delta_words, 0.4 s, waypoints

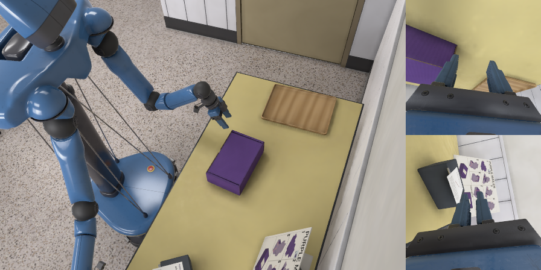R -367 1309 317, 98 0 21, 0 -100 0, 16. L -34 1344 1036, 42 90 -10, 23 0 97, 56. Base. Camera 2189, -9 81 58, 99 11 0

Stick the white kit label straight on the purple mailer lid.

R right 2 down 46 away 4 open 10 L right 0 B500500500
